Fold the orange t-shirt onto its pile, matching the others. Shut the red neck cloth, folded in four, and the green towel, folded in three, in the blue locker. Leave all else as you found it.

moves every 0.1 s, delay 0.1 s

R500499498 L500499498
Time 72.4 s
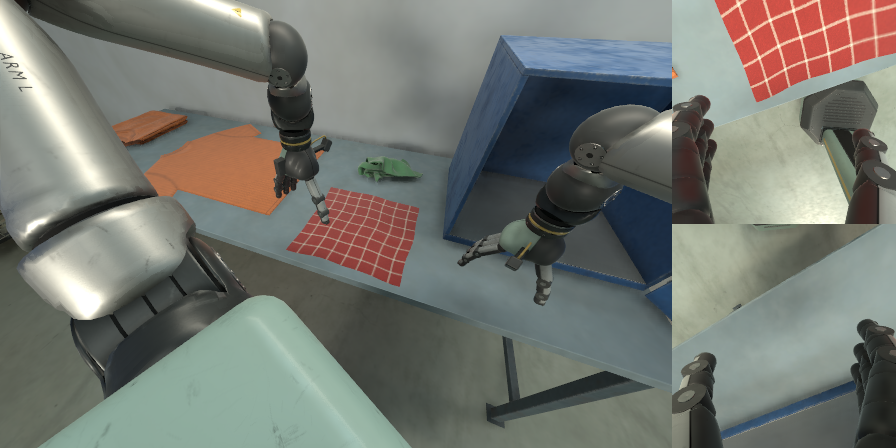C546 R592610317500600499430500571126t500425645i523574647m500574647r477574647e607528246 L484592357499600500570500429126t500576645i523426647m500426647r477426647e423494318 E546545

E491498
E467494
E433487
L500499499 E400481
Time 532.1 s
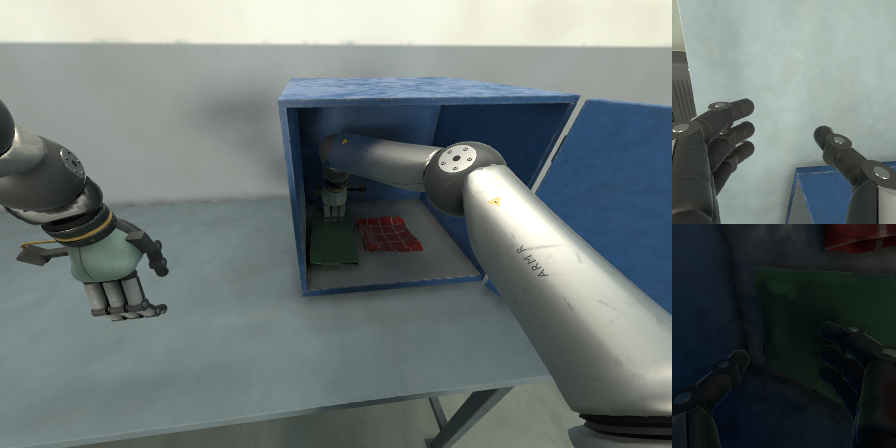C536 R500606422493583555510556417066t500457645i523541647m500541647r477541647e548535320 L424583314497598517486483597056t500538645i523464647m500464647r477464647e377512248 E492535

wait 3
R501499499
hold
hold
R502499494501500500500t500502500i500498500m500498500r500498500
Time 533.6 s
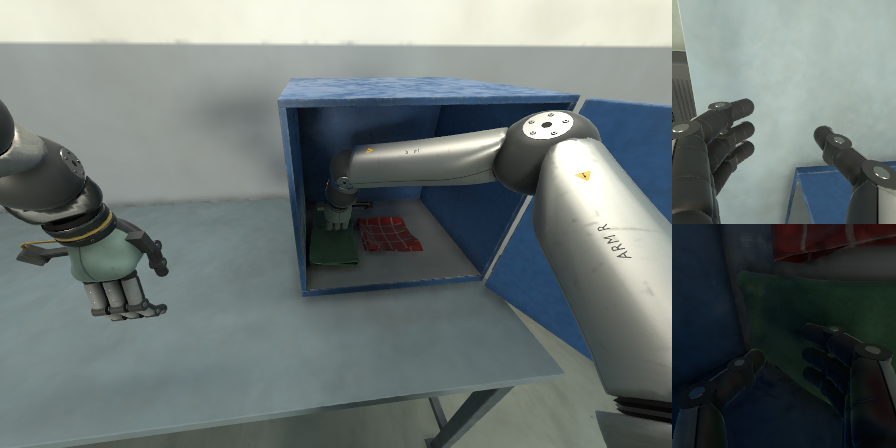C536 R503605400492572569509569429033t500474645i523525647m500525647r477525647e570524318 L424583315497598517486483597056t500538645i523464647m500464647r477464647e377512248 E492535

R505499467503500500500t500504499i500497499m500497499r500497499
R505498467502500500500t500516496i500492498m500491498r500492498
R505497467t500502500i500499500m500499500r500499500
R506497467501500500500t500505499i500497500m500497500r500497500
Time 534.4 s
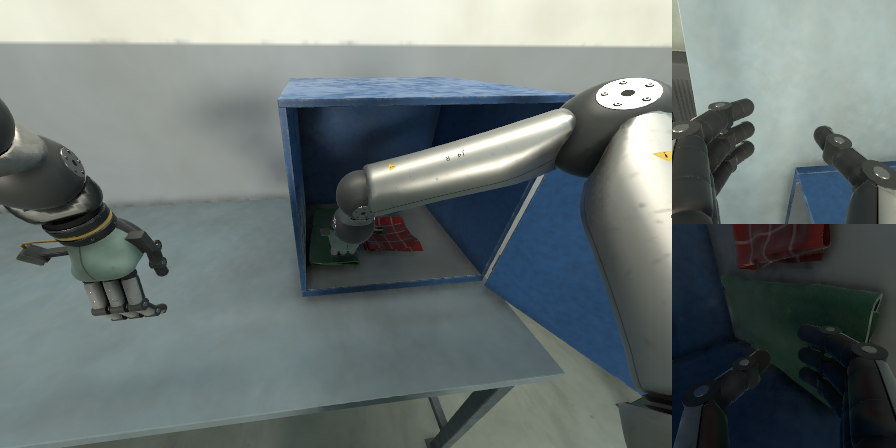C536 R507603374491569572509573432027t500477645i523521646m500522647r477521646e578516313 L424583315497598517486483597056t500538645i523464647m500464647r477464647e377512249 E492535

R506495468499500500500e502490494
R506492469498500500500
R506490469496500500500
R506489470495500499500
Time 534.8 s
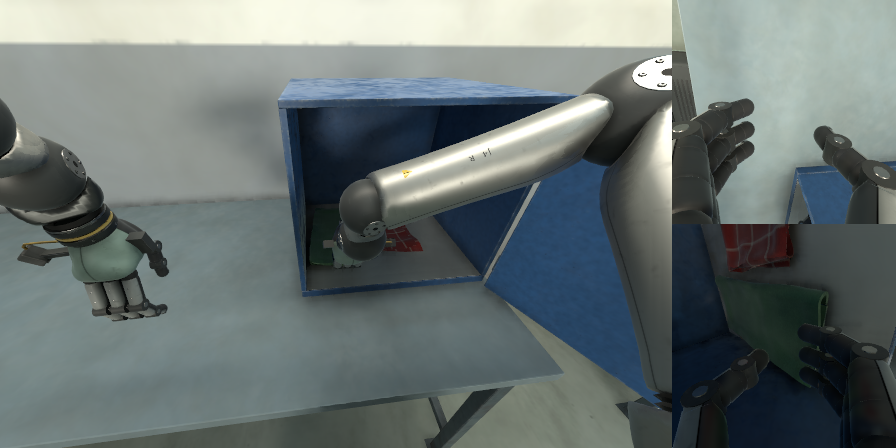C536 R510599358491571569509570429028t500476645i523522646m500522647r477522646e580512309 L424583315497598517486483597056t500538645i523464647m500464647r477464647e376513249 E492535

R506488471495500499500
R507486471495500499500
R507485472495501499500e506484486
R508485472495501500500e504476478
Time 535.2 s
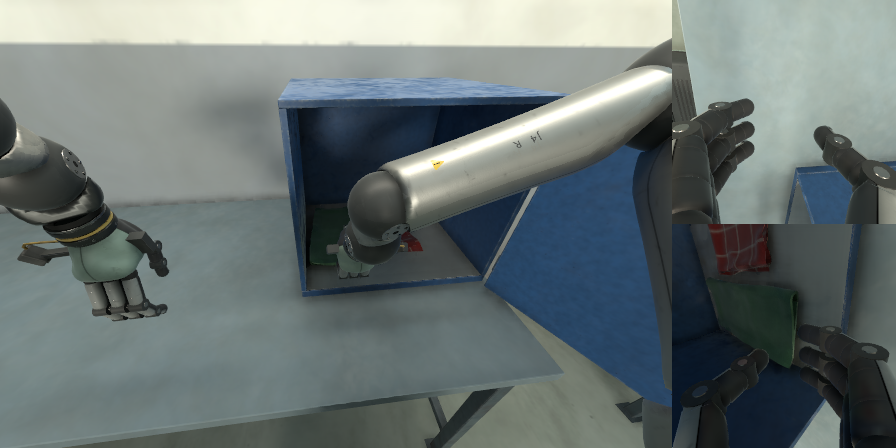C536 R512594348492576565510565425028t500476645i523522646m500522647r477522646e583505304 L424583315497598517486483597056t500538645i523464647m500464647r477464647e376513249 E492535

R508484473495500499500e507476477
R509483475491500499500e514486481
R510483477487500499500
R512483479485500498500
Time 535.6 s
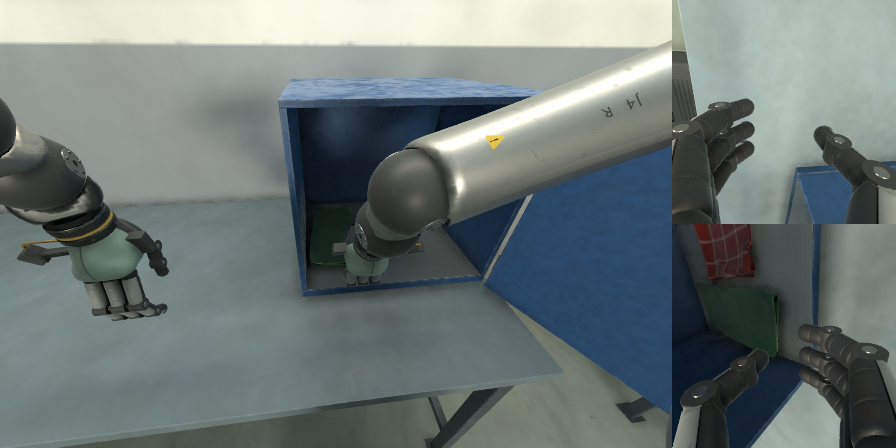C536 R517586335493585553510553416028t500476645i523522646m500522647r477522646e589498295 L424583315497598517486483597056t500538645i523464647m500464647r477464647e377512249 E492535

R513482481484500498500
R514482483484500498500
R515481484483500498500
R514484487485500498500e509494487
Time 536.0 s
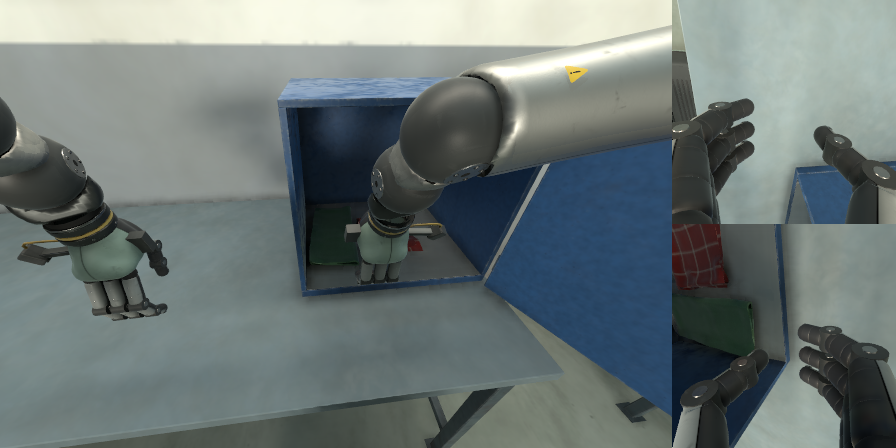C536 R523579328496595531512531406028t500476645i523522646m500522647r477522646e597497290 L424583315497598517486483597056t500538645i523464647m500464647r477464647e376512249 E492535

R512486490488500499500e504490484
R508490493492500499500e502493490
R505493495495500499500
R503497497
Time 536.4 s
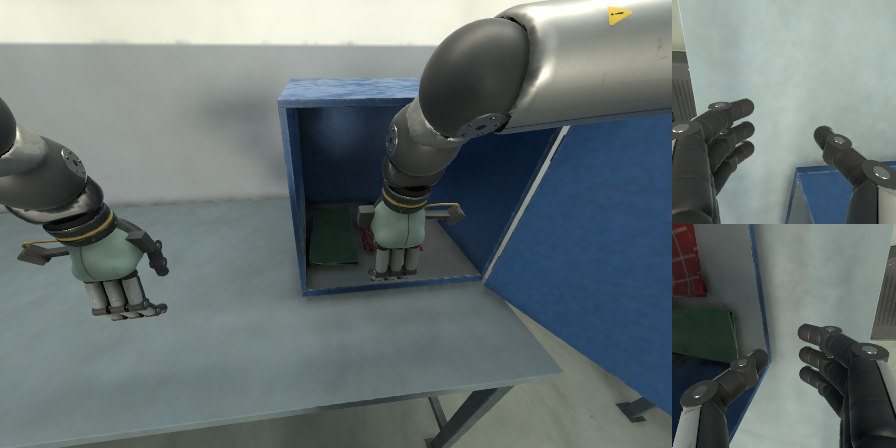C536 R526576325497598521512521403028t500476645i523522646m500522647r477522646e598494285 L424583315497598517486483597056t500538645i523464647m500464647r477464647e376513249 E492535

hold
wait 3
R501500500
hold
hold
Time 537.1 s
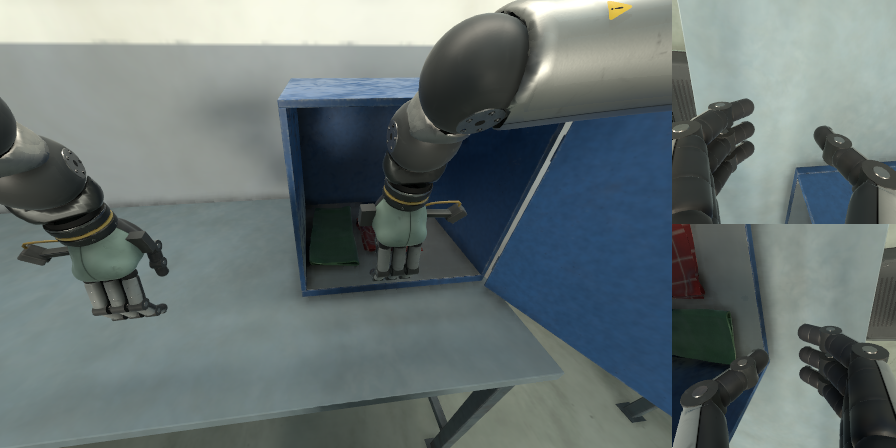C536 R526576325498598521512521403028t500476645i523522646m500522647r477522646e598494285 L424583315497598517486483597056t500538645i523464647m500464647r477464647e376512249 E492535

hold
L501498499
R501496499e499497501 L501495499e500496501
R501491499e499492501 L500491499e500491501
R500486499e499487501 L500487499e500487501
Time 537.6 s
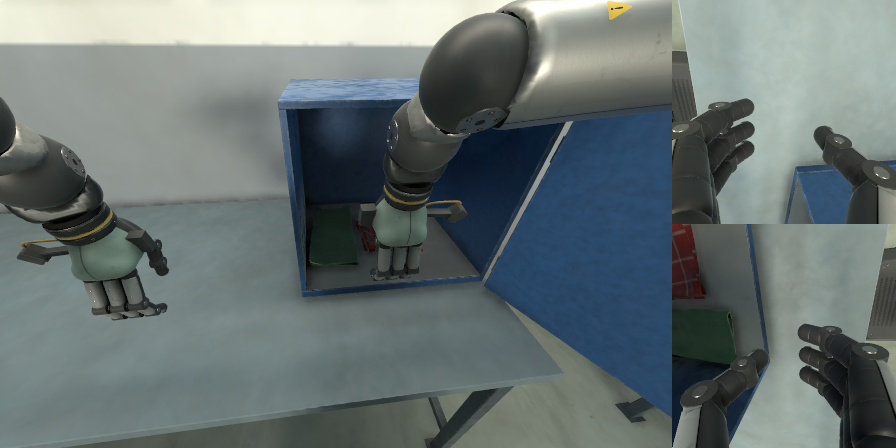C536 R526576325498598521512521403028t500476645i523522646m500522647r477522646e598495285 L424583315497598517486483597056t500538645i523464647m500464647r477464647e376513249 E492535

R500483499e499484502 L501483499e500484502
R501479499e499481501 L501479499e501480502
R501475499e500478500 L501475499e501478501
R501474499e499478499 L501474499e501477501
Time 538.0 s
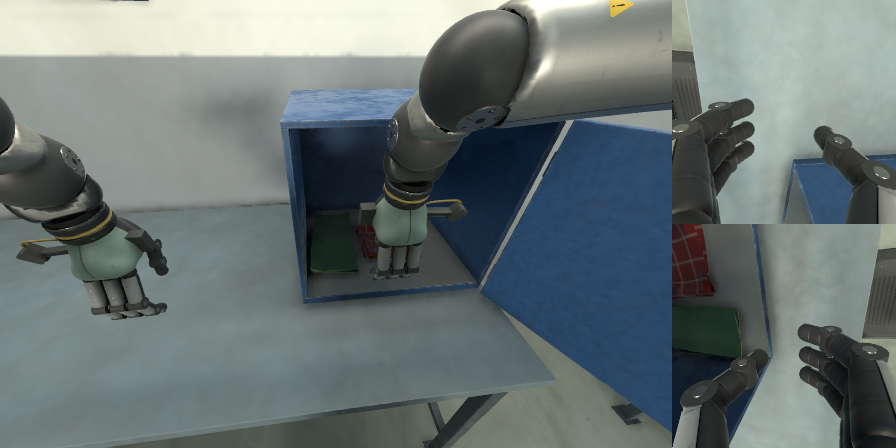C536 R526574325498598521512521403028t500476645i523522646m500522647r477522646e598495285 L424582315497598517486483597056t500538645i523464647m500464647r477464647e377513249 E492535

R501475499e499479500 L501475499e501478501
R500478499e499480501 L500477499e501479501
R500480499e499480501 L500479499e501480501
R500481499e499481501 L500481499e500480501
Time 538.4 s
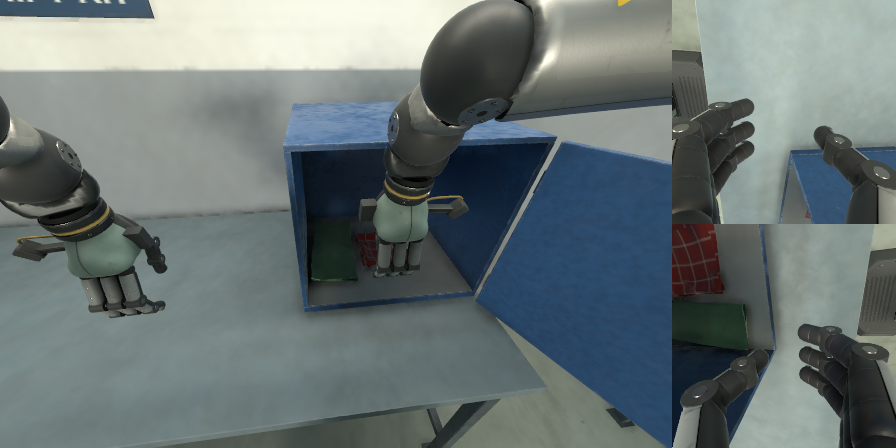C536 R526574325498598521512521403028t500476645i523522646m500522647r477522646e598494284 L424581315497598517486483597056t500538645i523464647m500464647r477464647e377512249 E492535

R501480499e500481501 L501480499e500481502
R501480499e500480501 L501479499e500480502
R501479499e499479501 L501478499e501479501
R501479498e499480501 L501479499e501479501
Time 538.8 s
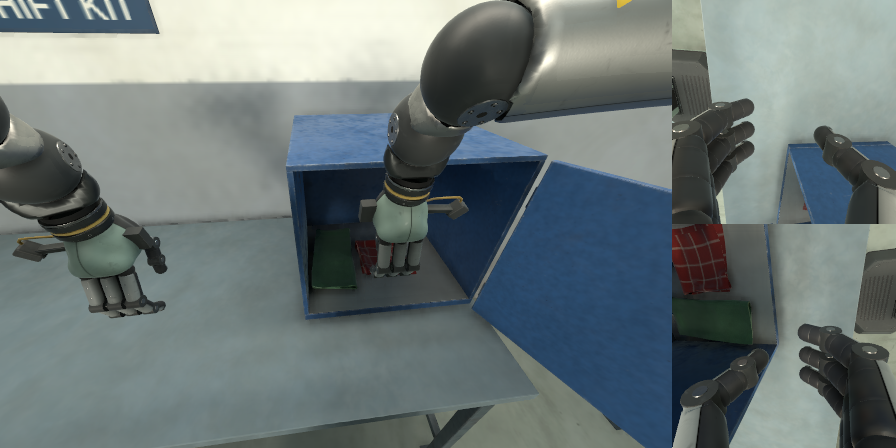C536 R526574325498598521512521403028t500476645i523522646m500522647r477522646e598495284 L424581315497598517486483597056t500538645i523464647m500464647r477464647e377513248 E492535

R501480498e499481502 L501481499e501480502
R501480499e499480501 L501480499e500480502
R500478500e499479501 L500477499e501479501
R500478499e499480501 L500478499e500479501
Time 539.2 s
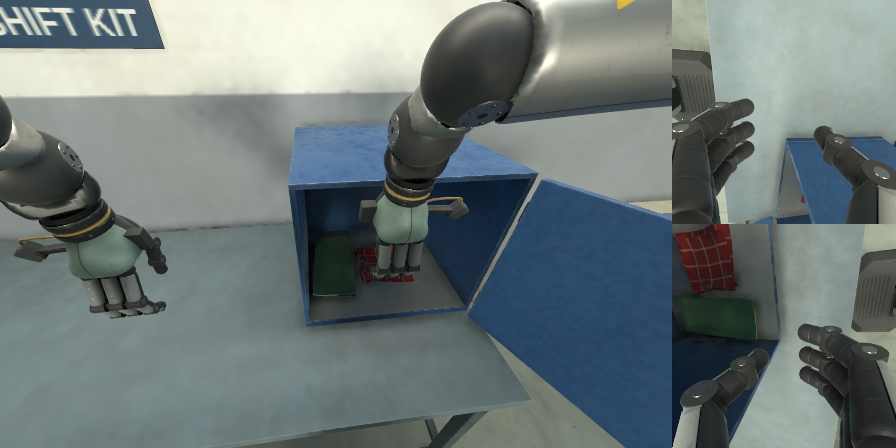C536 R526574325498598521512521403028t500476645i523522646m500522647r477522646e598495284 L424581315497598517486483597056t500538645i523464647m500464647r477464647e377513248 E492535

R501479498e499480501 L501479499e501480501
R501480499e500480501 L501480499e501480502
R501479499e499480501 L501479499e500480502
R501479499e499480501 L501478499e500480501
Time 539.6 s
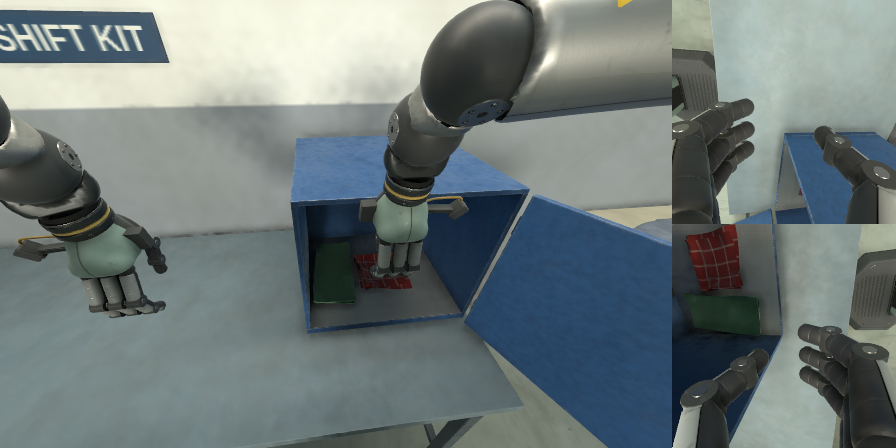C536 R526574325498598521512521403028t500476645i523522646m500522647r477522646e598494284 L424582315497598517486483597056t500538645i523464647m500464647r477464647e377512249 E492535

R501480499e499481502 L501480499e500480501
R501480499e499480502 L501479498e501480501
R500479498e499480501 L500479498e501480501
R500480498e499480501 L500480499e500480501
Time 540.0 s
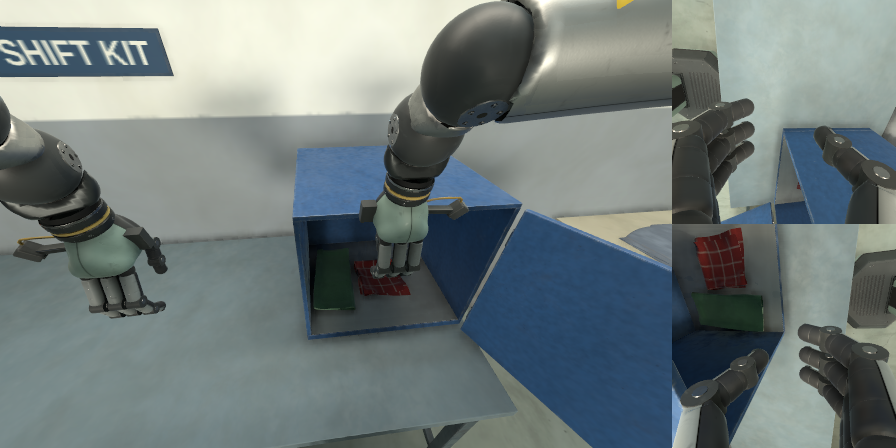C536 R526574325498598521512521403028t500476645i523522646m500522647r477522646e598494284 L424581315497598517486483597056t500538645i523464647m500464647r477464647e377512248 E492535

R501480499e499481502 L501480499e501480502
R501479499e499480501 L501479499e501479502
R501479499e499480501 L501479499e501479502
R501482499e499481502 L501482499e500481502
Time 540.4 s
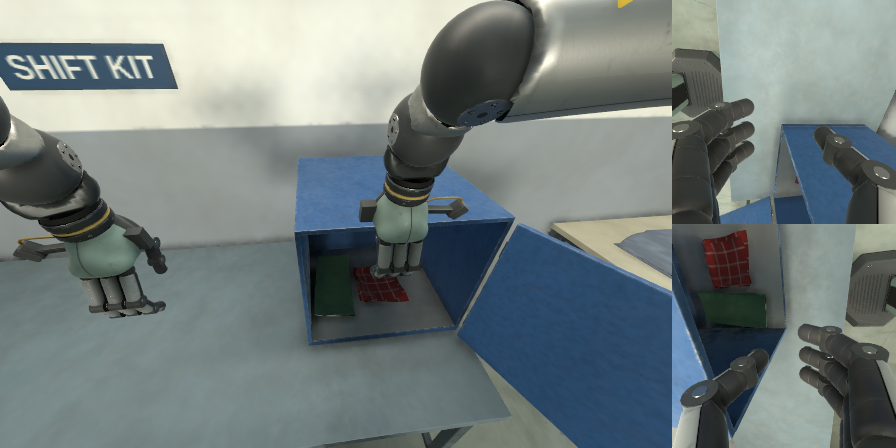C536 R526574325498598521512521403028t500476645i523522646m500522647r477522646e598494284 L424582315497598517486483597056t500538645i523464647m500464647r477464647e377512248 E492535

R501486499e499482504 L501485499e499483503
R501491499e499488503 L501490498e499488502
R501495499e499495502 L501495498e500494501
hold
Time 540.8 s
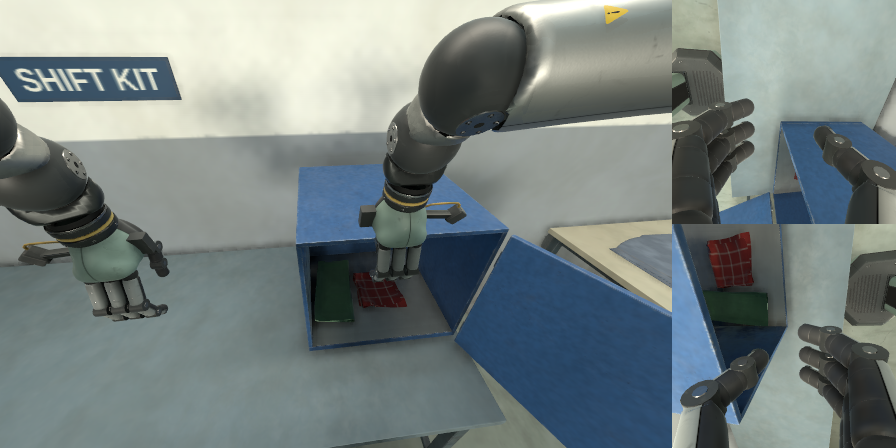C536 R526576325498598520512521403028t500476645i523522646m500522647r477522646e598495285 L424584315497598517486483597056t500538645i523464647m500464647r477464647e376513249 E492535

hold
hold
B498498500
B491493500
B481486499
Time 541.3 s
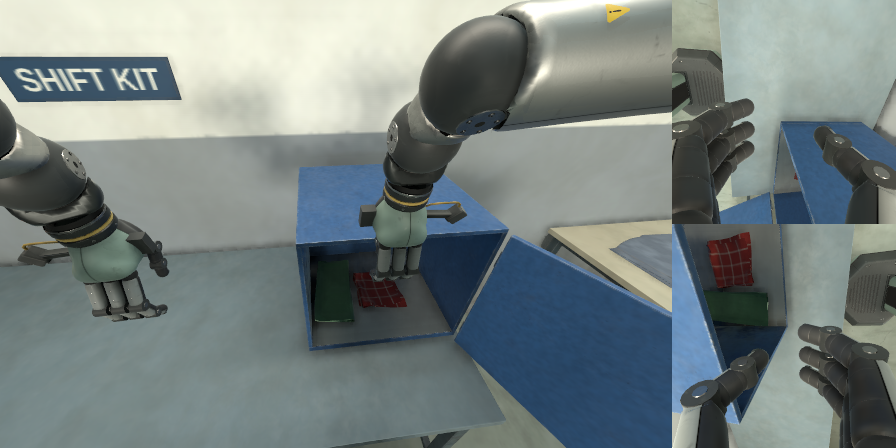C536 R526576325498598520512520403028t500476645i523522646m500522647r477522646e599494284 L425584314497599517486483597056t500538645i523464647m500464647r477464647e377512247 E492535

R504498495 L504496496 B471479499
B464472499
B457467498
B453464498
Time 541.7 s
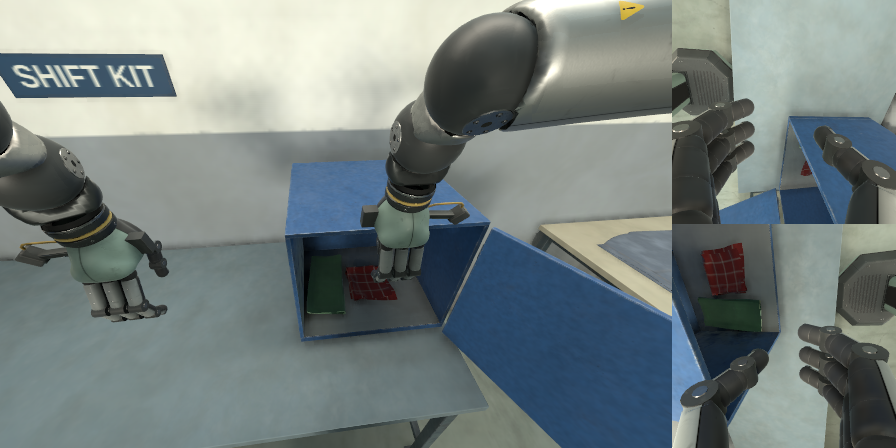C536 R527576324498598521512521403028t500476645i523522646m500522647r477522646e600495284 L425583314497598517486482597056t500538645i523464647m500464647r477464647e377512248 E492535

B450462498
B450462498
B452463498
B455465498
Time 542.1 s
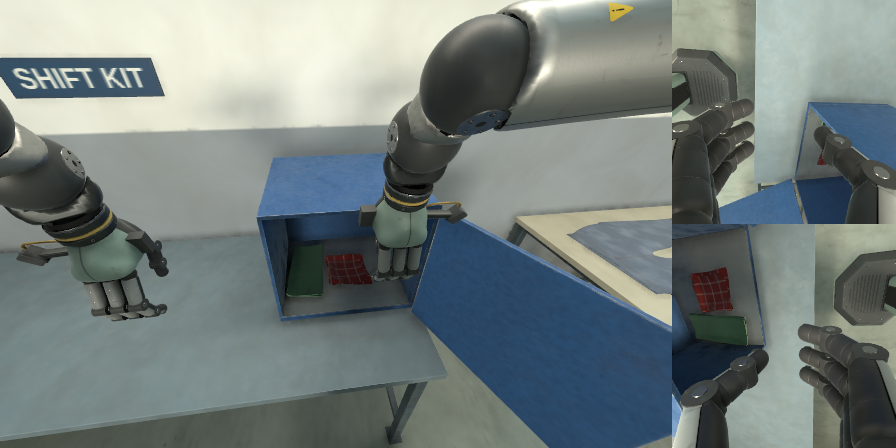C536 R526576325498598521512521403028t500476645i523522646m500522647r477522646e600495283 L424583315497598517486482597056t500538645i523464647m500464647r477464647e379513247 E492535

B461470499
L500500500 B467475499
B475481499
B485488499
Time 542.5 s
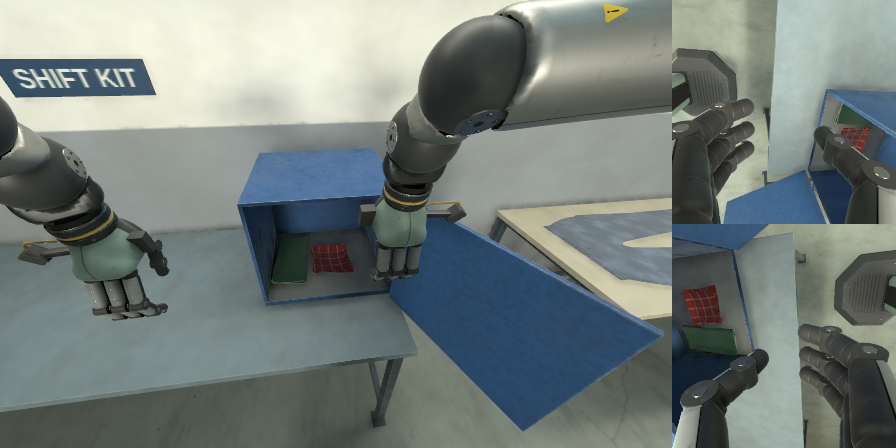C536 R526576326497598521512521403028t500476645i523522646m500522647r477522646e597495287 L424583316497598517486482597056t500538645i523464647m500464647r477464647e375513250 E492535

hold
hold
hold
hold
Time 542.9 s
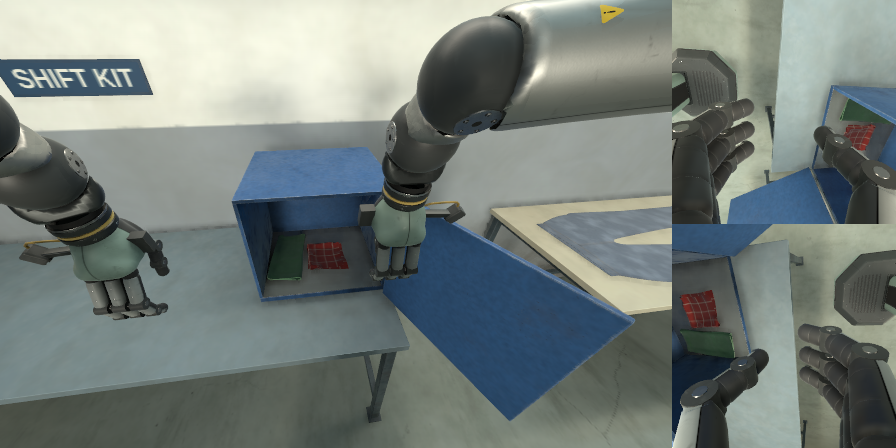C536 R526576325498598520512521403028t500476645i523522646m500522647r477522646e598495285 L424583315497598517486483597056t500538645i523464647m500464647r477464647e376513249 E492535

hold
hold
hold
hold
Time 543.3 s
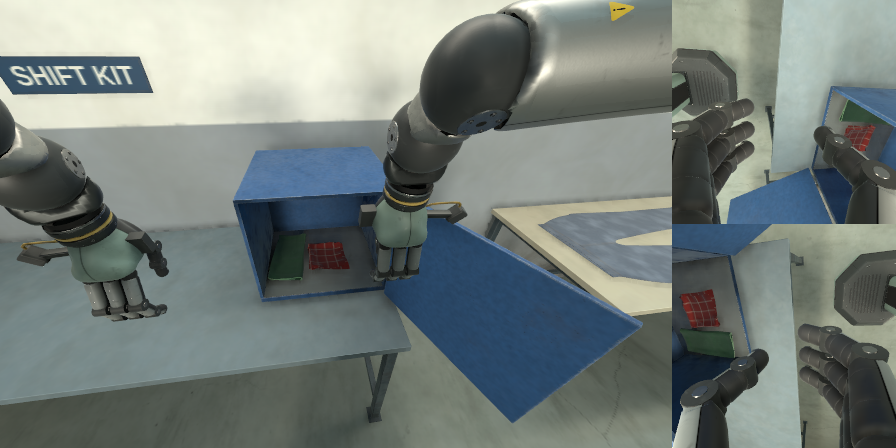C536 R526576325498598521512521403028t500476645i523522646m500522647r477522646e598495285 L424583315497598517486482597056t500538645i523464647m500464647r477464647e376513249 E492535

hold
hold
E497501
E481509
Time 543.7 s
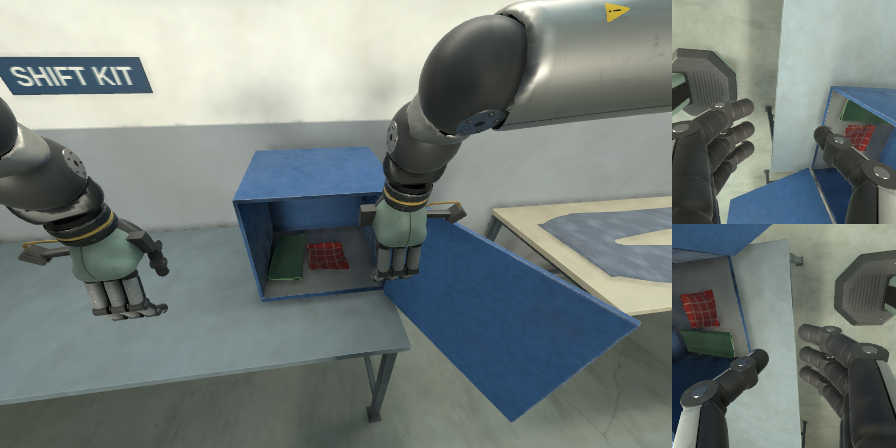C536 R526576325498598520512521403028t500476645i523522646m500522647r477522646e598494285 L424583315497598517485483597056t500538645i523464647m500464647r477464647e377512248 E492535

E459520
E444528
E449525
hold
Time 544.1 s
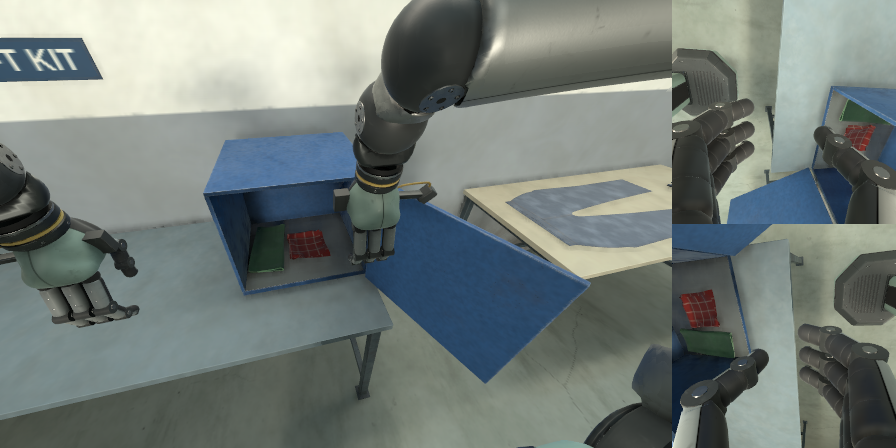C541 R506573328494598520531521407028t500476645i523522646m500522647r477522646e585492303 L408581298494598516467483593056t500538645i523464647m500464647r477464647e374510224 E481541

hold
hold
hold
hold
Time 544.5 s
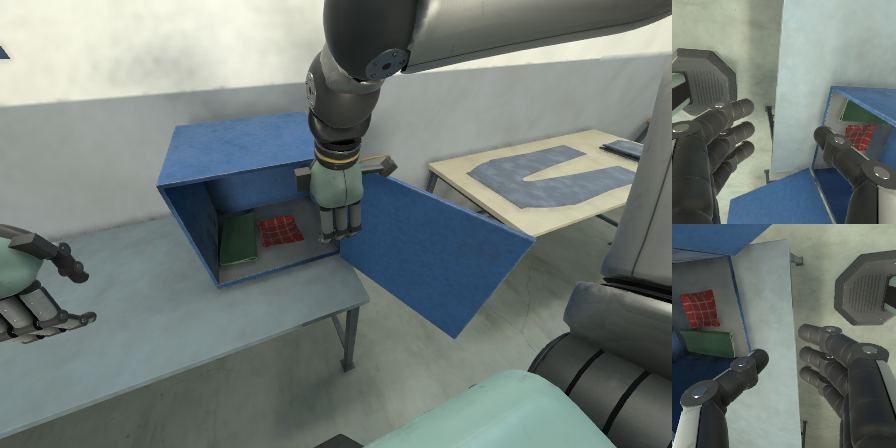C543 R501573328493598519535521409028t500476645i523522646m500522647r477522646e581492307 L405580294493598516462483591056t500538645i523464647m500464647r477464647e375510218 E478542

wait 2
R501497499 L501497499
R501492499e499493501 L501491499e500492501
R501484499e499484501 L501483499e500484502
R501477498e499479501 L501477499e500478502
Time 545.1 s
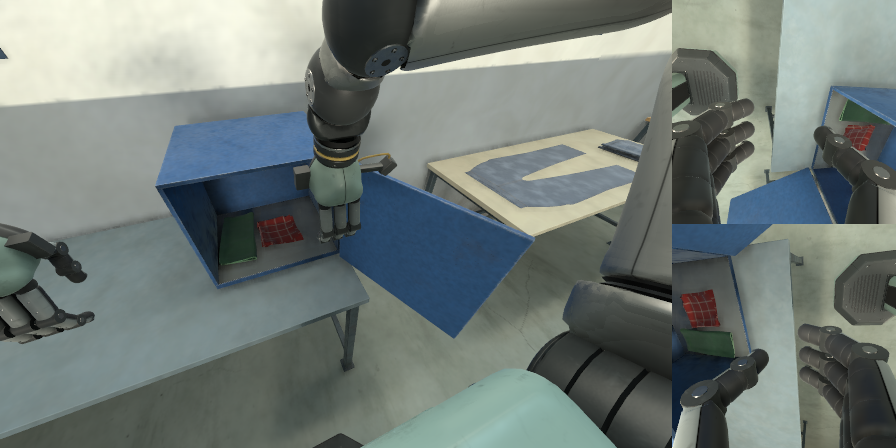C543 R501572328493598519535521409028t500476645i523522646m500522647r477522646e581491307 L405580294493598516462483591056t500538645i523464647m500464647r477464647e375509218 E478542

R502473498e499478499 L502473498e501477501
R501475499e499479500 L502475499e501478501
R501479499e499480501 L501479499e501479502
R501481499e499481501 L500481499e500480502
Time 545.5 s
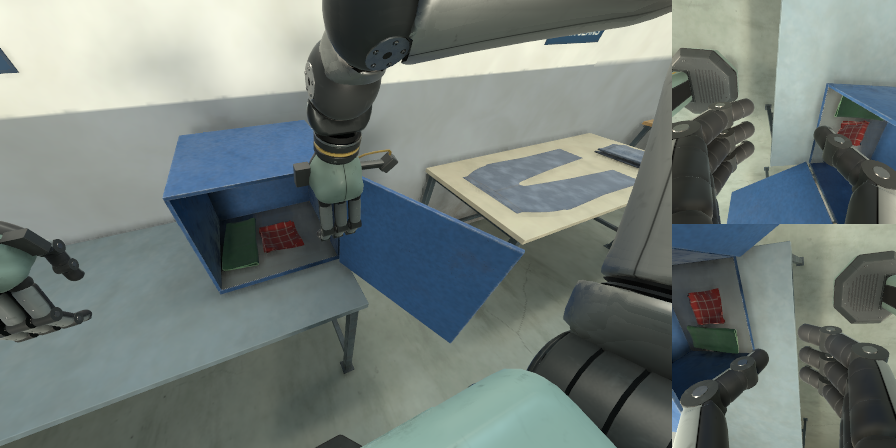C543 R501571328493598519535521409028t500476645i523522646m500522647r477522646e581491307 L405579294493598516462483591056t500538645i523464647m500464647r477464647e375509218 E478542

R501479500e499480501 L501478500e500480502
R501480499e499481501 L501480499e500481502
R501484499e498481503 L501484499e499481502
Re498488503 Le499488502
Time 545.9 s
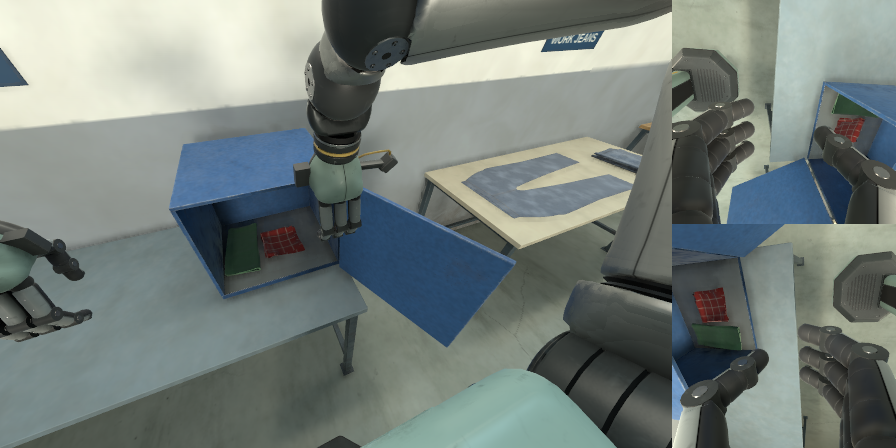C543 R501571328493598519535521409028t500476645i523522646m500522647r477522646e581490306 L405579294493598516462483591056t500538645i523464647m500464647r477464647e375508218 E478542

hold
hold
R501498499 L501498499
hold
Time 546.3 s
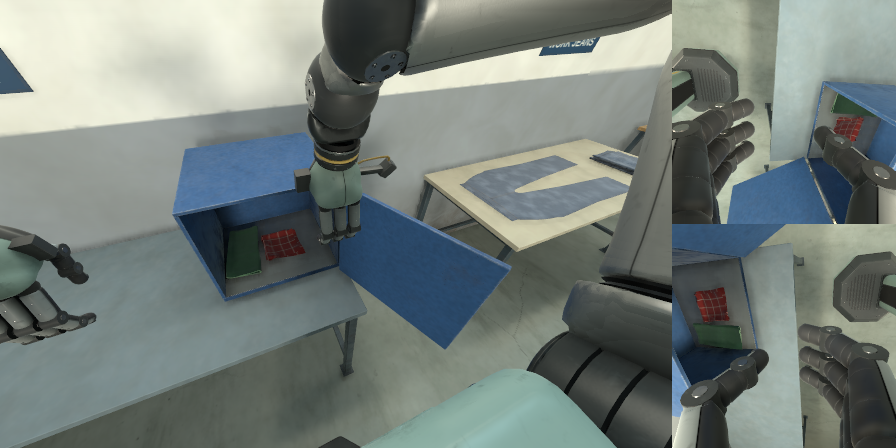C543 R501573328493598519535521409028t500476645i523522646m500522647r477522646e581492307 L405581294493598516462483591056t500538645i523464647m500464647r477464647e375510218 E478542

R502499499
R505500502
R508502507500499500500
R513504513501498499500
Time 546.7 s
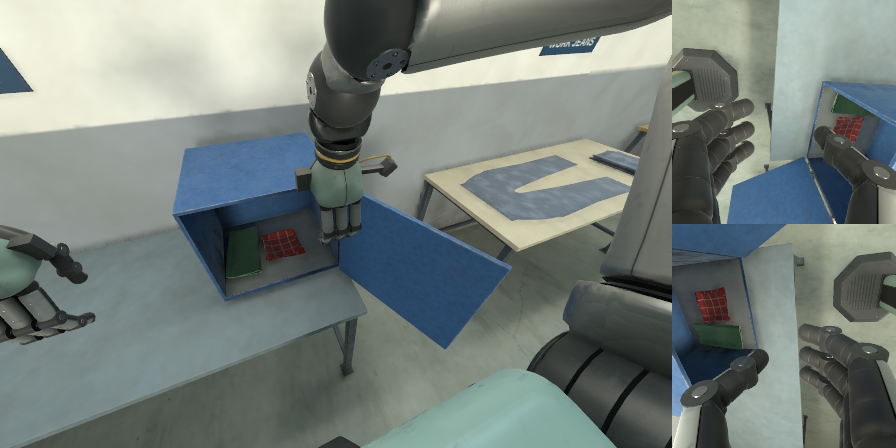C543 R503574330493598519536521409028t500476645i523522646m500522647r477522646e583492307 L405580294493598516462483591056t500538645i523464647m500464647r477464647e375510218 E478542

R518505519
R523506523501498499500
R525507524502497499500
R528508525502497499500
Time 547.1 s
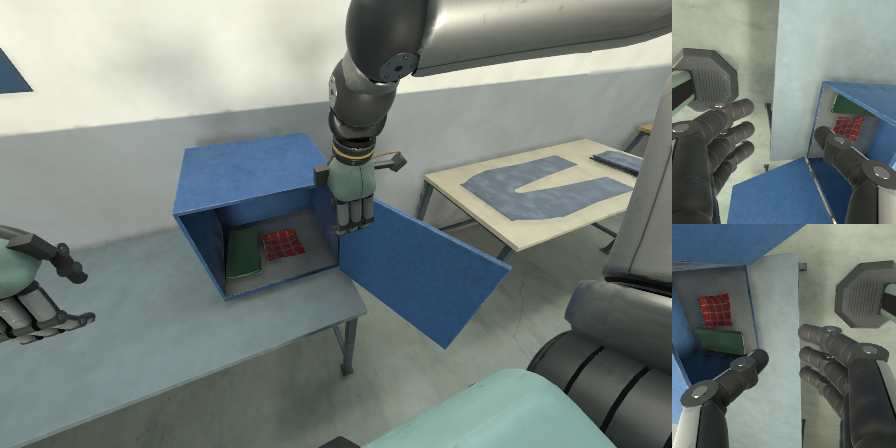C543 R512576339494598521539521411028t500476645i523522646m500522647r477522646e589497309 L405580293493598516462483591056t500538645i523464647m500464647r477464647e375510218 E478542

R528508525502498499500e517511501
R528508523502498499500e516510499
R529508522502497499500e517511499
R530508521502497498500
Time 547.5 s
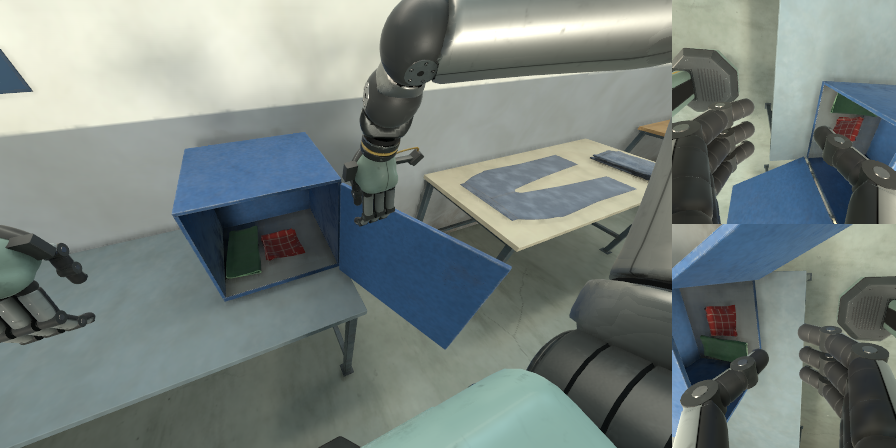C543 R524580351494597522543523413028t500476645i523522646m500522647r477522646e598502308 L405580293493598516462483591056t500538645i523464647m500464647r477464647e375510218 E478542

R530508520502497498500
R531508519502497498500
R533508518502496498500
R534507516501496498500
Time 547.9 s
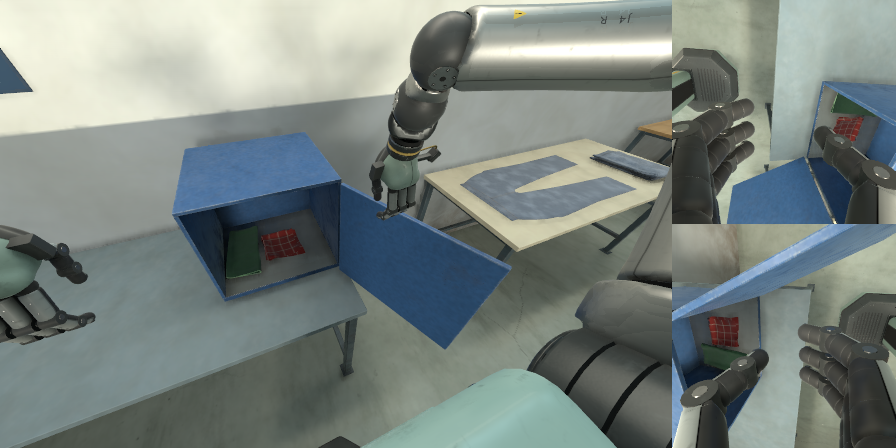C543 R535584359495597524548523415028t500476645i523522646m500522647r477522646e606509308 L405580293493598516462483591056t500538645i523464647m500464647r477464647e375510217 E478542

R534507514501496497500e515511495
R534506515501496497500e514510495
R533506515501495497500e513511496
R533508515501495497500e513513496
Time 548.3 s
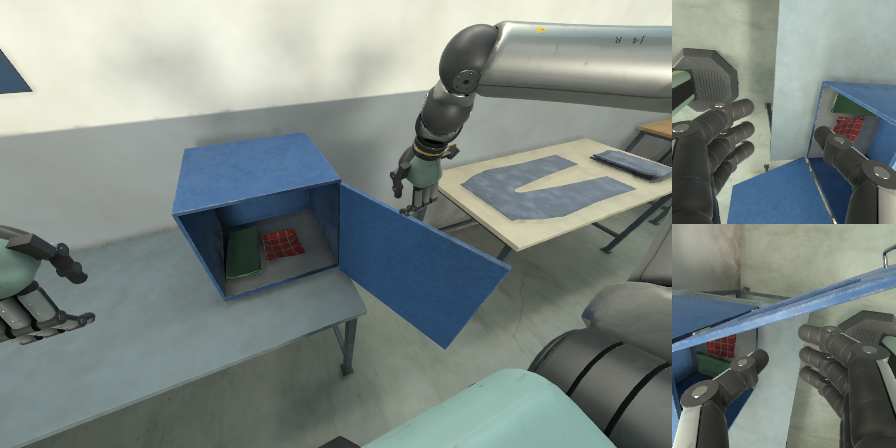C543 R552588367497597524555522420028t500476645i523522646m500522647r477522646e613514305 L405580293493598516462483591056t500538645i523464647m500464647r477464647e374510218 E478542

R532509515501496497500e512513497
R531511516501496498500e511518501
R530513517501496498500e510520503
R527517519501498498500
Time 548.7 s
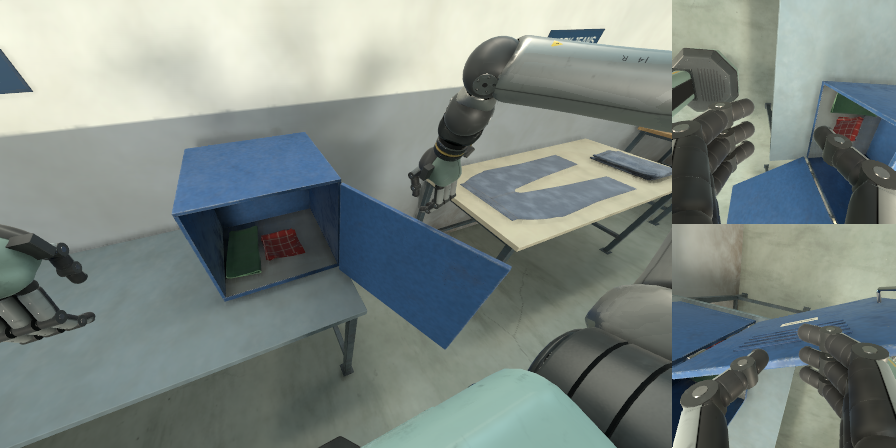C543 R564592374498597525561521423028t500476645i523522646m500522647r477522646e619522305 L405580294493598516462483591056t500538645i523464647m500464647r477464647e374510218 E478542

R521520519
R511527512
R504532504e502519507
R500530498
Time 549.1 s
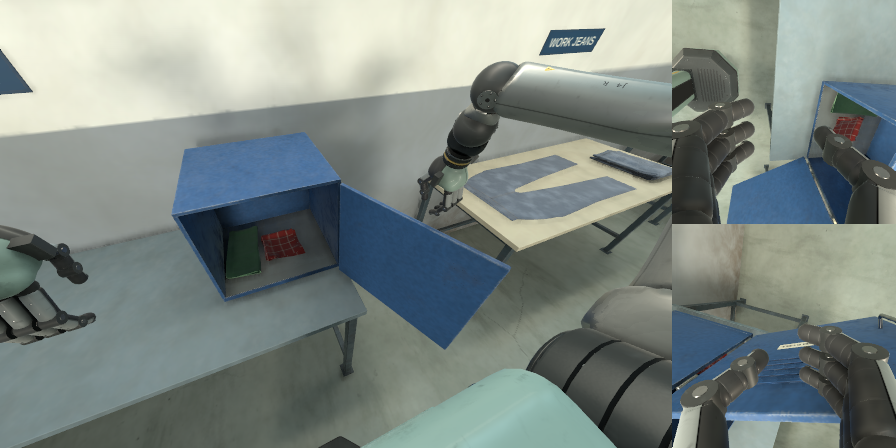C543 R572605381499597525562521424028t500476645i523522646m500522647r477522646e620529307 L405581293493598516462483591056t500538645i523464647m500464647r477464647e374510217 E478542

R499525497
R499518497e501512504
R499511497e501510503
R499505497e500505502
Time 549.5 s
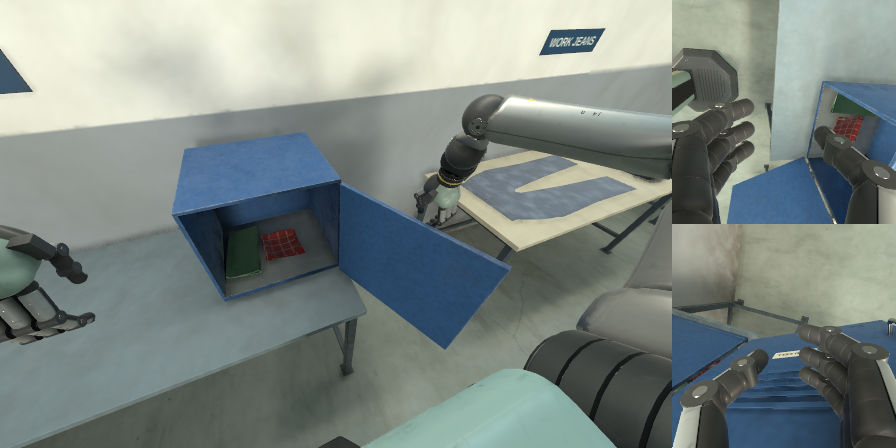C543 R571614380499597526562521424028t500476645i523522646m500522647r477522646e621535308 L405580293493598516462483591056t500538645i523464647m500464647r477464647e374510217 E478542

hold
hold
hold
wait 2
R499498498
